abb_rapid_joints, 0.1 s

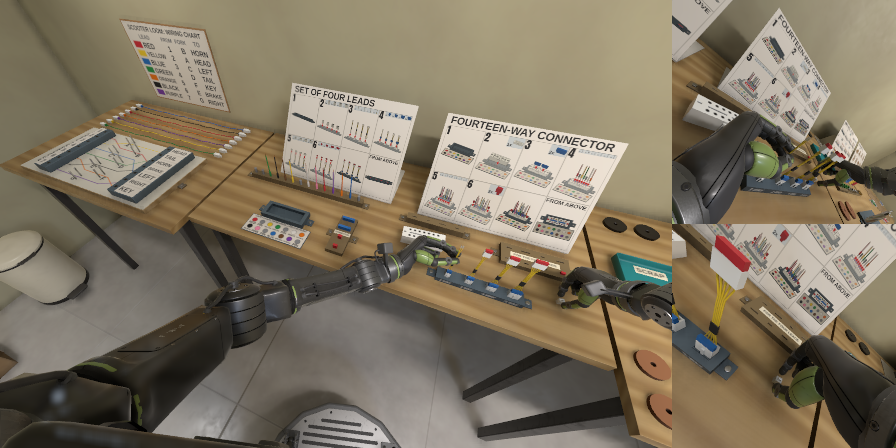R joints 82 81 -120 88 65 -17 38, 446 -510 822, 0 5 -100, 99 -14 0, 6, tips 15 32 125, 15 61 125, 6 43 75, -10 40 66, -21 39 60. L joints 44 -1 -80 51 26 20 107, 493 -239 884, -18 -98 -4, -98 18 -2, 0, tips 15 -40 124, 24 -54 125, 6 -52 124, -10 -43 58, -21 -41 52. Torso joints 459. Base. Head 6 49. Camera 101 4 1426, 66 7 -75, 10 -99 0
T_ROB_R: MoveAbsJ [82.0,80.8,-119.9,88.3,64.5,-17.4,38.4], vmax, fine, tool0;
T_ROB_R: g_MoveTo 5.9;
T_ROB_R: Set_thumb [15.0,31.5,124.6];
T_ROB_R: Set_index [15.4,61.5,125.0];
T_ROB_R: Set_middle [6.3,43.3,74.6];
T_ROB_R: Set_ring [-9.7,40.2,65.9];
T_ROB_R: Set_little [-21.5,39.1,59.7];
T_ROB_L: MoveAbsJ [43.9,-1.5,-80.0,51.0,26.1,20.1,106.8], vmax, fine, tool0;
T_ROB_L: g_MoveTo 0.0;
T_ROB_L: Set_thumb [15.5,-40.0,124.0];
T_ROB_L: Set_index [23.9,-53.7,125.3];
T_ROB_L: Set_middle [6.0,-52.4,124.2];
T_ROB_L: Set_ring [-10.2,-42.7,57.9];
T_ROB_L: Set_little [-21.3,-41.4,52.3];
Set_torso [459.3];
Set_base [0.0,0.0,0.0];
Set_head [6.0,48.7];

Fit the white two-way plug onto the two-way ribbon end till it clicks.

T_ROB_R: MoveAbsJ [81.4,80.4,-119.9,88.0,63.8,-17.0,39.3], vmax, fine, tool0;
T_ROB_R: g_MoveTo 6.1;
T_ROB_R: Set_thumb [14.8,31.7,124.5];
T_ROB_R: Set_index [15.2,62.1,125.1];
T_ROB_R: Set_middle [6.2,43.2,73.9];
T_ROB_R: Set_ring [-10.3,40.4,65.6];
T_ROB_R: Set_little [-20.9,39.2,59.1];
T_ROB_L: Set_thumb [16.0,-46.0,122.0];
T_ROB_L: Set_index [23.2,-50.6,124.3];
T_ROB_L: Set_middle [5.9,-48.5,122.4];
T_ROB_L: Set_ring [-10.3,-42.8,58.0];
T_ROB_L: Set_little [-21.2,-41.6,51.7];
